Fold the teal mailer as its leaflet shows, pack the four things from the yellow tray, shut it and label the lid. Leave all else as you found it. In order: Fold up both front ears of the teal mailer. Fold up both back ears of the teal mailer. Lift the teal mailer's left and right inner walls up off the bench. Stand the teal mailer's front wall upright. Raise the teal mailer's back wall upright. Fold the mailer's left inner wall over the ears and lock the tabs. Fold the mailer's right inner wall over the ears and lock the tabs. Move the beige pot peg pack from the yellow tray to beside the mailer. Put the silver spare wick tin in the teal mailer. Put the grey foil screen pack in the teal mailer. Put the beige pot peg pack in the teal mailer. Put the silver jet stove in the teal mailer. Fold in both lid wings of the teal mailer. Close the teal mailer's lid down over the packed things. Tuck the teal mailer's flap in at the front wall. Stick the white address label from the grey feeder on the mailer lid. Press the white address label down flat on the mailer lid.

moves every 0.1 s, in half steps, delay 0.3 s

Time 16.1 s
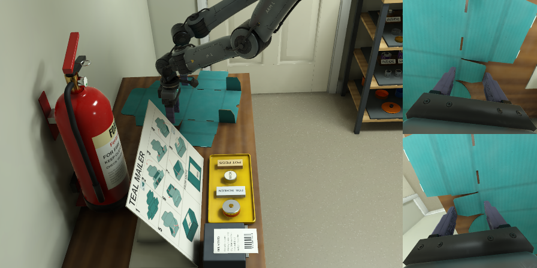C541 R463745633501600508484508402064e543650637 L453745568499600492483492402064e522647533

R497510484491500501500 L502510518509500499500
R499488485495500502500 L505488517506500500500
R498474489496500505500 L502476511505498504500
R500470483493500508500 L507470517508500507500
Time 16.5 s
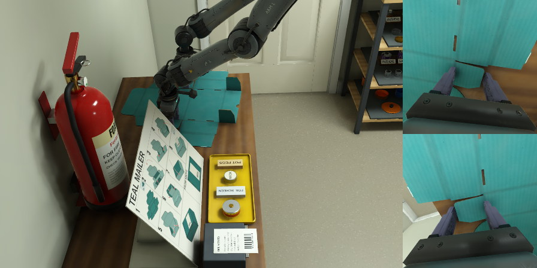C541 R464752634499600496484496401064e541649637 L452752566501600504483504401064e520646532

R498470476492500510500 L506468524512500507500
R498472470489500513500 L508470531516500508500
R496474463484500515500 L508472537520500509500
R499478457480500514500 L510476542523500508500
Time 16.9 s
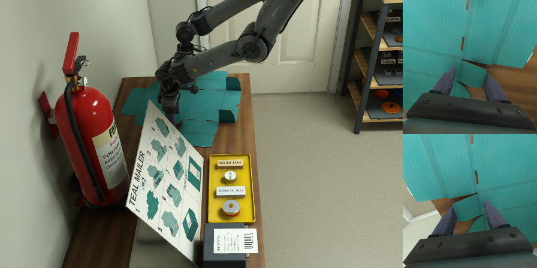C541 R463747632495600492484491402065e546651636 L453747569497600509484508402065e526649531

R494480457478500513477 L510480542523500506477
R494486468480500514500 L506488530523500506500
R497496480483500513500 L503498520521502506500e513502500
R497506473485500507500 L506506525518502502500e495500496
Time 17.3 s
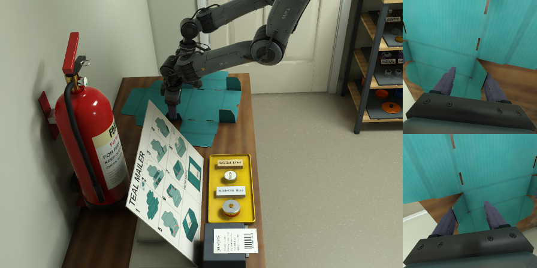C541 R462741624485597480485478404064e553654632 L454741577491597523483522404065e535653531

R494512464486498503500 L507512534513500498500e484496498
R494520464 L504518536509500499500e477494500
R494524470 L503524533e475492504
R496528475 L504530523
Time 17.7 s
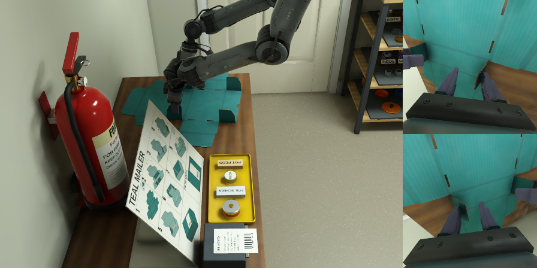C541 R461741618478592468488465407042e555654627 L456741583489592537482535408046e538653532

R497528484 L503528516
R499522491 L503522510
R499514496 L502514505
R501508498
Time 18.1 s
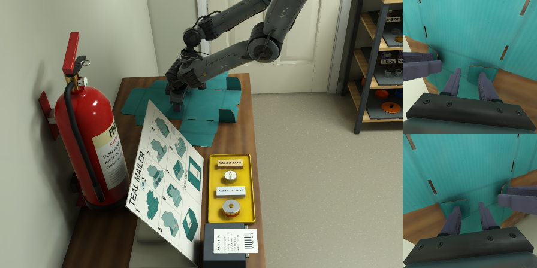C541 R460747612477591466488463408042e551653627 L456747589489591540482537409042e533651533

R501498498 L502498501500500500500
R504460501502500501500 L501460496496500501500e525514484
R507416509509502499522 L503416491491500501523e549520475
R527414531514502497500 L516414461487498500500
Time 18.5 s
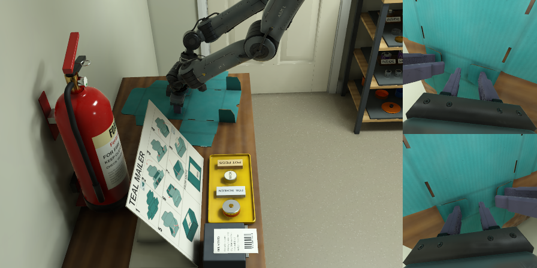C541 R460748611478592467488464408041e549652627 L456748590489591539482537409042e530650534

R553436560517500493500 L532438429482498498500
R577468581519500490500 L547468400478500496500
R585490588517500487500 L552490387478500496500
R583512594517500487500 L549512382481500495500
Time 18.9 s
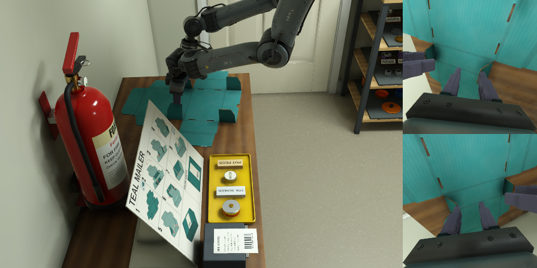C541 R464733616479594474487471405042e559655624 L458733584489594532482530406042e540654530

R576528596517500489500 L541528385481500493500
R561544590514500490500 L528544398483500494500
R544552578512500490500 L516552410485500495500
R527542554507502492500 L508542437491500497500
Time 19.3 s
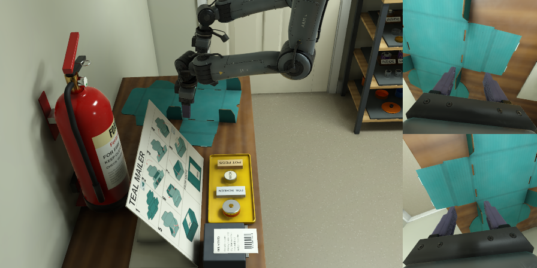C541 R482733635487598487485485402064e573657629 L469733560492598517483515403065e553657518

R514524533504502495500 L504524465494500498500
R507510515503500499500 L503512486
hold
hold
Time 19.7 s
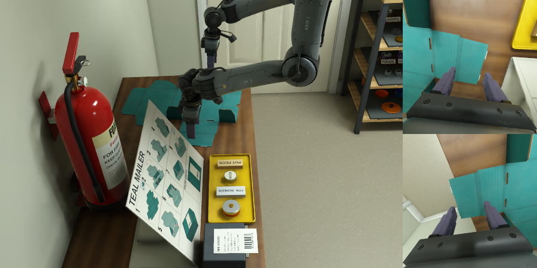C541 R490742650493600494484493402064e577657638 L473742543495600508483507402065e554657509

hold
hold
Re498500516
Re496498528
R499500502e495498532 L500500500
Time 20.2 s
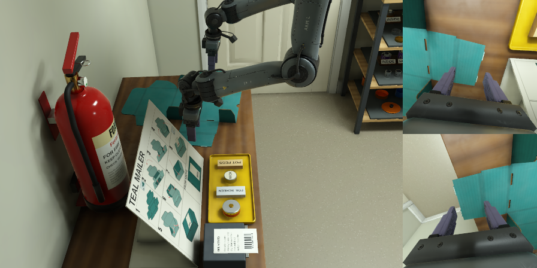C541 R491743651494600495484494401064e577657639 L473743542496600507483506402065e554657508

Re493496531
R503520499499500496500 L502518501499500496500
R504544501497500490500 L504544506499500491500
R502548501497500490500 L502548505499500491500
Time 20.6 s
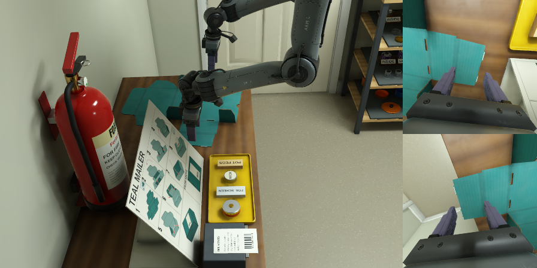C541 R491743651494600495484494401064e577657644 L473743542496600507483506402065e554657508

R501538503 L501538503
R501524496 L501522504
R499508491 L503508510
R498500489 L502502513
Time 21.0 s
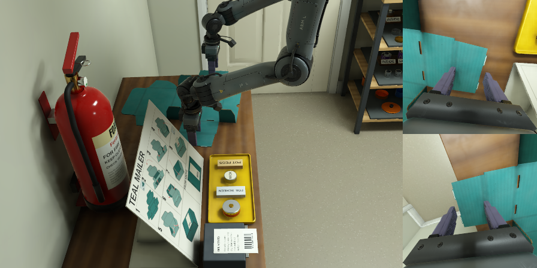C541 R491750651499600494483494402064e571656647 L473750543501600506483506402065e549657510

R499498491 L503502516
R500498494504500499500 L502500513496500501500
R499496496511500498500 L502498511491500501500
R498494493518498498500 L500494511484502503500
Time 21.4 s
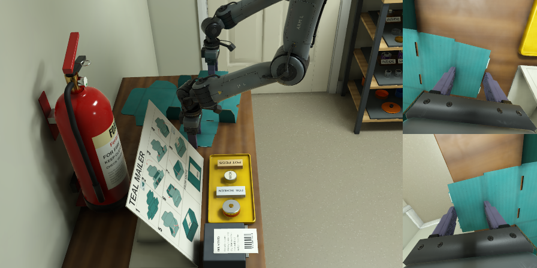C541 R491753650499600494483494402064e570656648 L473753544501600505484505401065e547657511

R499494491522498497500 L501494509477502504500
R498488489520500497500 L502488511480500503500
R497478484516500497500 L503478514486500503500
R497470480 L503470520493502502500
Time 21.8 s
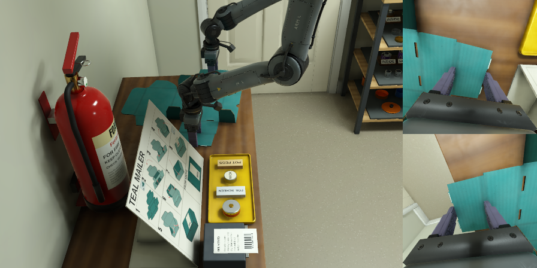C541 R491752650501600503483503401064e570656649 L474752544500600497484497401066e546657509

R496468475 L504466525
R496468471491498501500 L504466529509500499500
R493468466482498504500 L505468534520500497500
R493470466472500507500 L507470534529502496500
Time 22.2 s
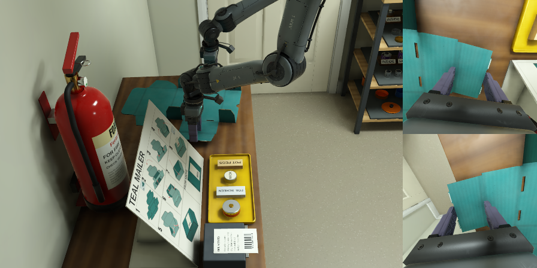C541 R491748649503599516483517403065e570655652 L474748546497599484484483403066e543656507

R494472468464500506500 L505472534536502494500
R495478473461498507500 L504476529539500493500
R497480480461500507500 L504480523540500495500
R499486485464500511500e480498438 L507488517537500498500
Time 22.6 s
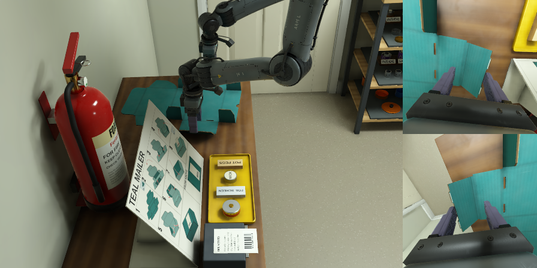C541 R490740644501600506483506402064e574657646 L475740550499600494484494401066e549657510

R501496485471502515500 L506496513533498503500
R502508490482504519500 L506508513525496513500
R502518490494506523460 L507522511514494520460
R503520492501506522460 L509530512508492520460
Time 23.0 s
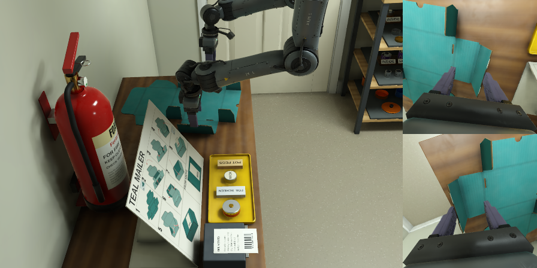C541 R489736639495598479484478404064e573657630 L475736555502598521484521404065e557657524

R503520497503506516460 L509528512507494517460
R501516504501504509500 L500516500504496512460
R500510511501502504460 L498510489502498505460
R501508520499500502463 L497510484502500501467
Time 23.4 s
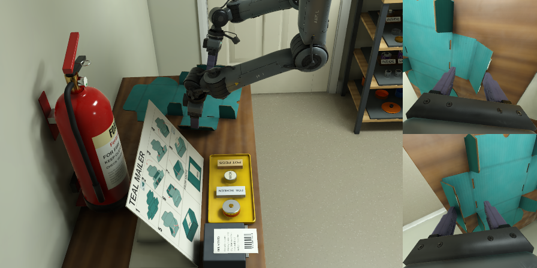C541 R489739637479594473485469406064e578657628 L475738556490594532484530406062e564656525

R504508523 L497508480
R504506525500500500500 L495506473
R505504527 L496504471
R504502523 L497502478
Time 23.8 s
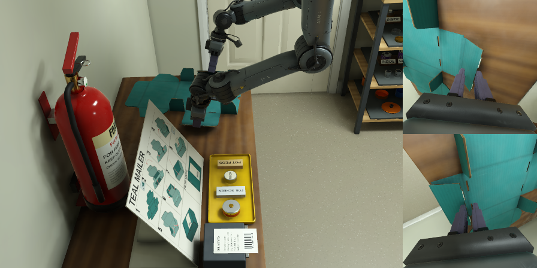C541 R490741640475593473485469406009e580657630 L475741555485593533484531406025e566656524

hold
hold
R500502500
hold
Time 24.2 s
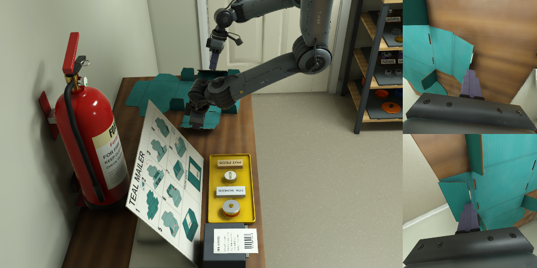C541 R490742645475593473485469406000e579657632 L475742550485593533484531406000e564657523

hold
R501480515 L501498504500500500540
R502460529497500501500 L502496507502500501540
R504454537493498502500 L502496511503500499540
R507462541491498501540 L503496510503498499540
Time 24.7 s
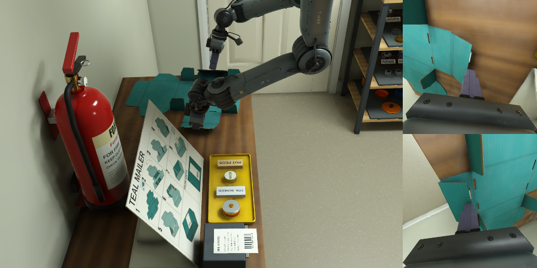C541 R491742645475593473485469406000e579657632 L474742549485593533484531406000e564657523

R506470549491500501540 L502496511503498499540
R507482551491500501540 L504496512503500499532
R508494550491500501540 L502496511502500501500
R507502545491500501530 L501496509502500501500
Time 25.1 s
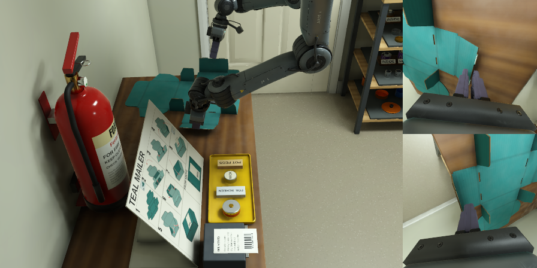C541 R492732654474591469485464408000e575657631 L475741551485593535485533407019e565657524

R506504532
R503502516498500499500
R501502504
R499500502 L500500500
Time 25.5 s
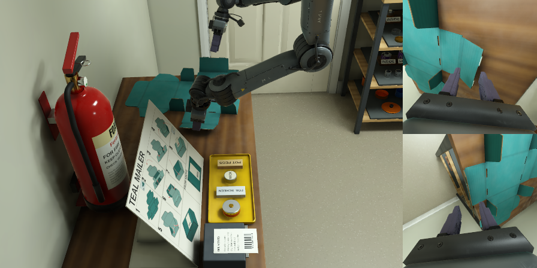C541 R493731665473589463486458410043e567657638 L476740553485592536485534407044e566656525

hold
hold
R498508489509500499486 L499506502
R497516478516500497500 L499512504
R496530469516500497500 L499514502
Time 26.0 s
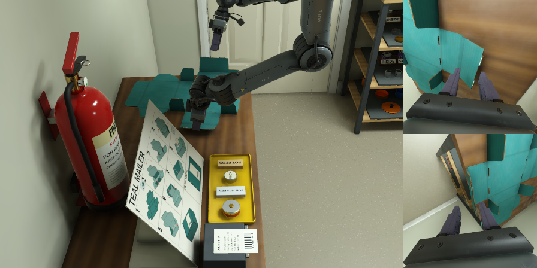C541 R493731666473589463486458410043e566656640 L475740554485592536485534407044e565656525

R494538475513500498464 L499514504
R498538482 L499514508
R500532489 L500514506
R500520494 L500514506
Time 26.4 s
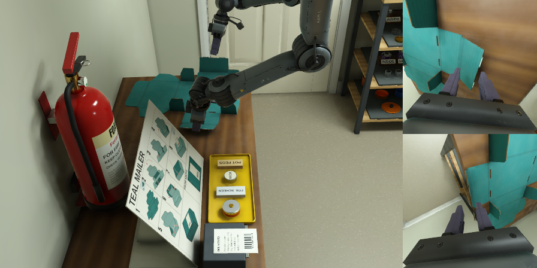C541 R493735662475592470485466407029e572657636 L475742554485592536485534407044e564656525

L501514504
L501512503
R502516488501500503500 L503510503
R501516485 L501502503
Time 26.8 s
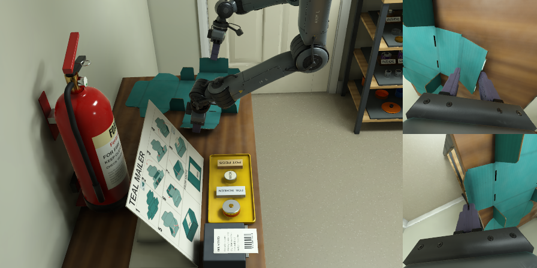C541 R492740660475593473485469406002e575657637 L475746556485592536485534407044e563656524

R501516479 L501496503
R499516472 L501488496
R498518463 L502484490
R497518454 L501482485
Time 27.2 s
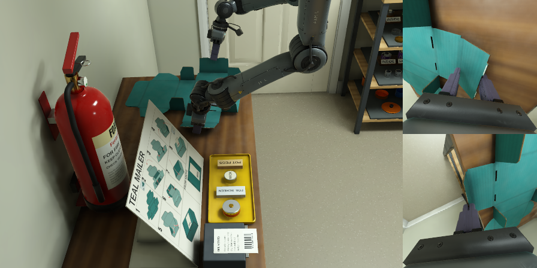C541 R492740660476593473484469406002e575657637 L475748558485592536485534407044e562657524

R498520446 L500482483496502501500
R498522440 L499484480
R498522440 L499488480496500501500
R500522447 L500490487
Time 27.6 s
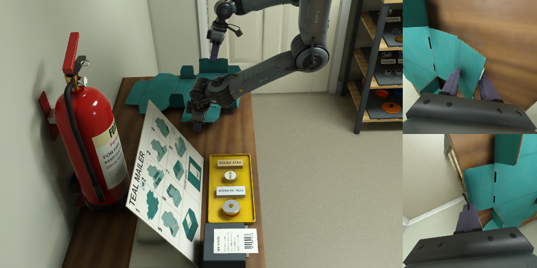C541 R491739658476594476485472405002e577657635 L475745558485592536485534407044e564656525

R500520458 L502492494498500499460
R501518468 L501492496500500500460
R502516477 L501496496500500500460
R504514484 L500502489500500500463
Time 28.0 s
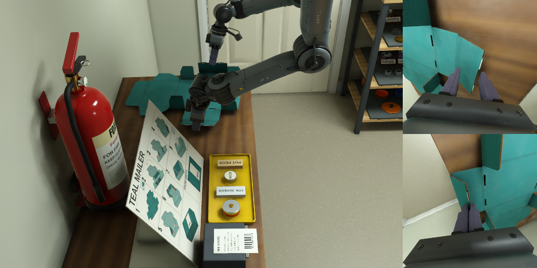C541 R490740650475594476486472405007e579657632 L475742555484593534485531406044e565657524

L498508482
L497508473
L498504471
L499502480
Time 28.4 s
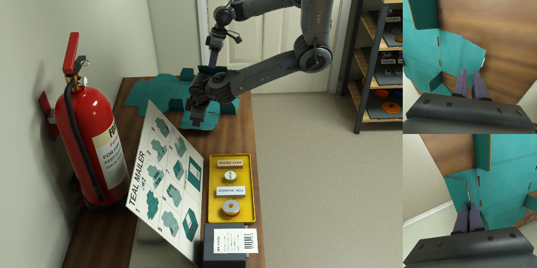C541 R490741647475594476485471405008e580657632 L475741554484593534484531406008e565656524

hold
hold
hold
hold
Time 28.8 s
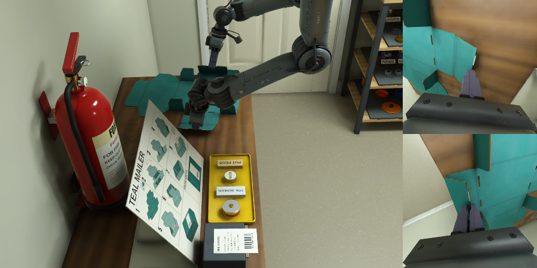C541 R490741647475594476485471405008e580657632 L474742550484593534485531406000e564657523

hold
L502500494
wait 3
R503504497496504501524 L503500497498500499540
R502498505 L503502499498500499540
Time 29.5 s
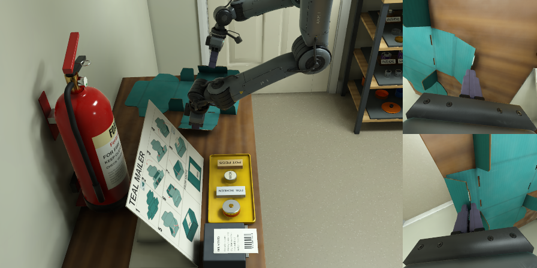C541 R490741647475594476485471405008e580657632 L474742549484593534484531406000e564657523

R504498512 L499502502500500500540
R505500517496502501500 L498504506502502501540
R503498527 L497504509503502499540
R506500532 L498504510503500499532
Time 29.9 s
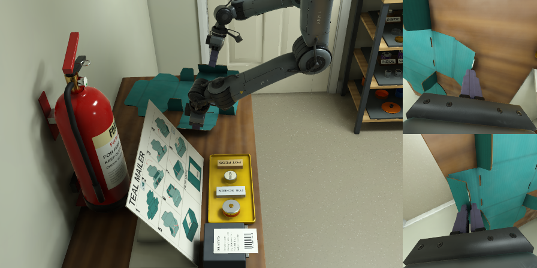C541 R490740648474593475484471406018e580657631 L475742549485593533485531406000e564657523

R506502532 L498504510502500501500
R507504528 L498504510502500501500
R503508520 L497504509503502499500
R502508513 L497504509503502499500
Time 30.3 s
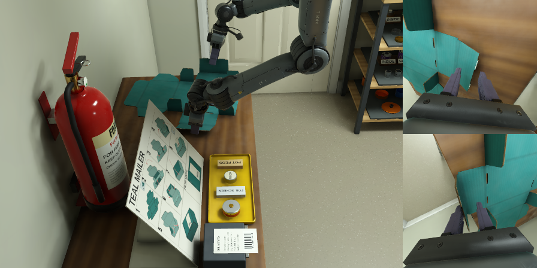C541 R491740654474593474483469406032e578658633 L474743551485593535484532407044e563657523

R500504506 L498502506502500501500
L501502503
hold
hold
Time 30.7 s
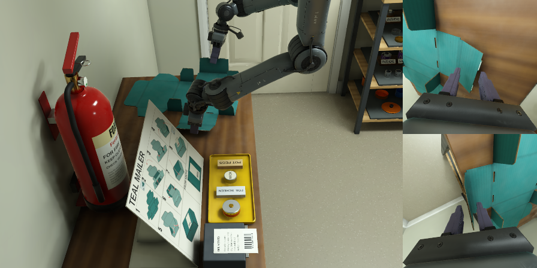C541 R492741658474593474483469406032e577657636 L473744553486592536483534407044e562657524

hold
hold
L500500500
L499500502
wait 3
R501502496500502500468 L492508497500502500490
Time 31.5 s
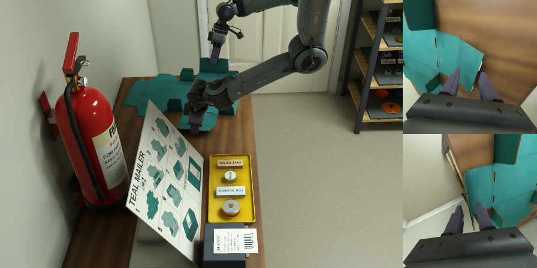C541 R492741658474593474483469406032e577657636 L474744553485592537483534407044e562657524

R502504494500504500500 L486516497500504500500
L489518500
L498516506
L504512508
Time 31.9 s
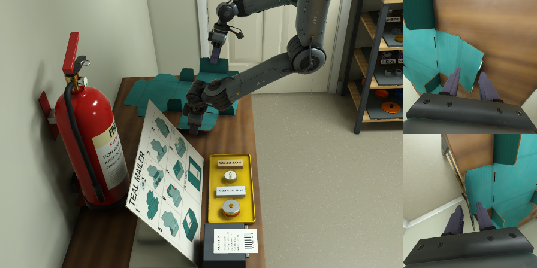C541 R492742657474593474482469406032e577657636 L473745553486592537482534408044e561657524

L502506507500500500495
R498498499 L499500508
R500494500 L501494509500500500494
L503490510
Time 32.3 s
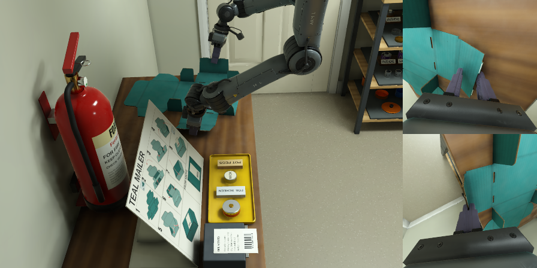C541 R492742657473593475482469407002e578657635 L472748555486592537482534408030e558657523

R501498498 L502486511500500500494
L502486511498500499500
L503486514497500501496
L503488514496500501500
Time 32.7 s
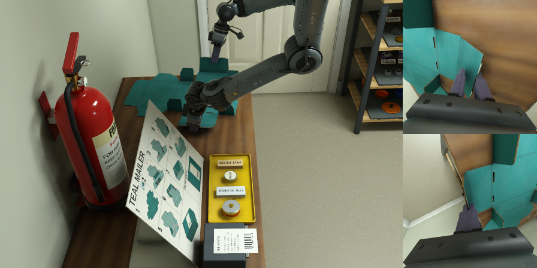C541 R492741657474593475481470407002e578657635 L472747556486592537482534408018e558657524

L505490517496500501486
L502492518
L504496512
hold
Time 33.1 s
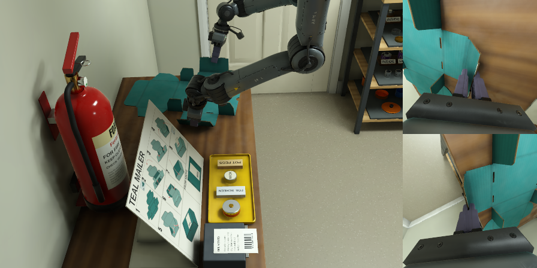C541 R492741657474593475481470407002e578657635 L473744559486593534481531407008e561657524

R500500500 L501500503
L500500500
hold
hold
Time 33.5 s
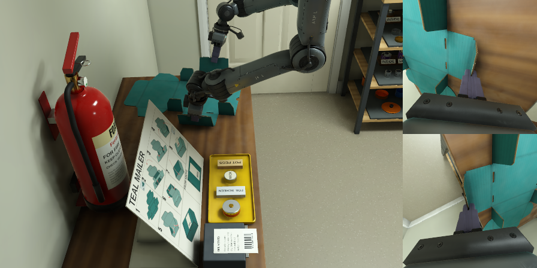C541 R492741657474593475481470407002e578657635 L473742561486593534481531407002e562657525

R499492497500500500500 L501490503497500501500
R498482495503500499500 L502478505496500501500
R497472486505500498500 L502466505494500500500
R496466477507500498500 L501460504493500502500
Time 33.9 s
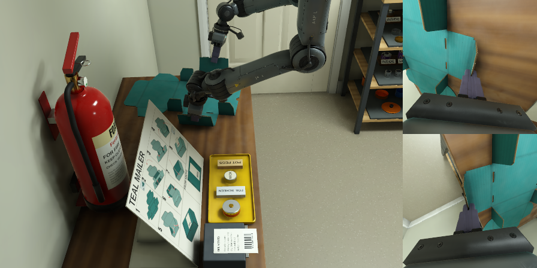C541 R492741657474593475482470407002e578657635 L473742561486593534481531407002e562657525

R492466463511500500500 L502456505486500503500
R488468451513498498500 L504458508482498504500
R483470441516498497500 L504462512477498504500
R481474434518498496500 L505466517473498505500
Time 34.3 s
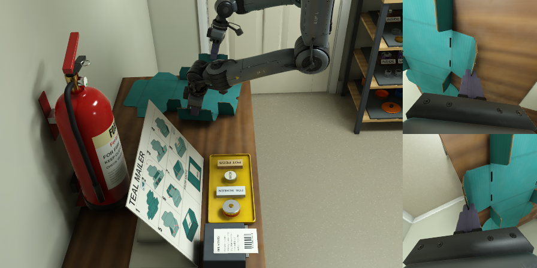C541 R492734654475595481481476405002e580657632 L474734562484595527481524405002e565657523

R483476428518496496500 L507474522473498505500
R485480429516498497500 L509482522477498504500
R488484438516498497500 L508490524480500503500
R490490450516498497500 L505496527482500502500
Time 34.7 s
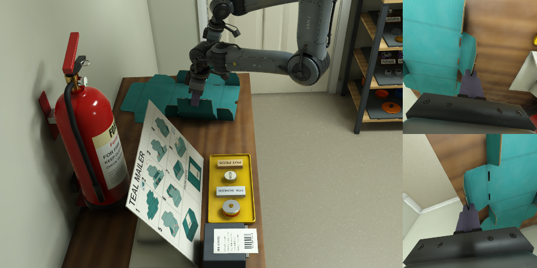C541 R488728642478598497482493402002e588657637 L475726564480598506483503402002e560657510

R493494466511500498500 L505500527487500502500
R497498478507500498500 L504500523491500501500
R502500490503500499500 L504502512
Le494498494
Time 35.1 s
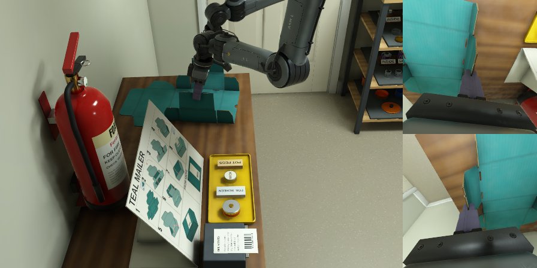C541 R486725630480598510484506402002e583656650 L476724569477597491484487402002e545656504

hold
R501502496498500499540 L500502500502500501528e495498490
R501504503 L500502494507500498500e514502486
R503506510 L496502477516500497500
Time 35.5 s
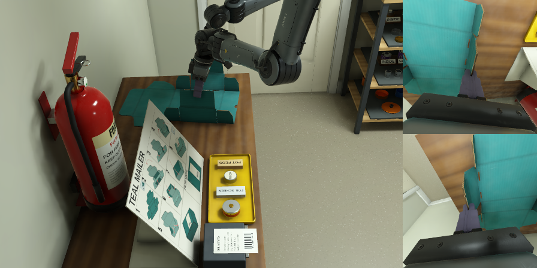C541 R486725628481597512484509402002e580655653 L476724572477597488484484403002e539655505

R507512517500502500500 L495506462529500496500
R507516528504502499500 L490512450538500495500e604512506
R506520532507500498500 L489518441543500494500e593506525
R502526529506500500500 L488524438543500492500e560504541
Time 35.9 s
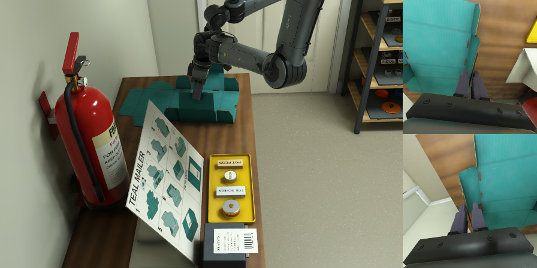C541 R486725630481597512484509402023e580656653 L476724569478598496484492402019e542656503

R503512522 L491514443539500493500e530502547
R502468511500500500500 L493476455527500497500
R514444497495498507494 L507452475509510503506
R550464484492498523500 L535466510491536518500
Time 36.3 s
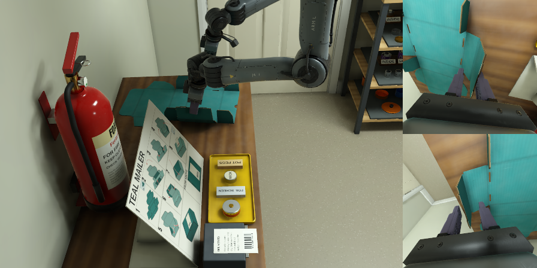C541 R487730636481597517483513402042e580655656 L474728556484595526484524404030e561657507

R588494474492498535500 L561486543480556531500
R600510464494496540500 L573494556478562537500
R587522459497496544500e538460565 L566494560480564537500
R568542452505498544500e539500480 L560500558479562535500
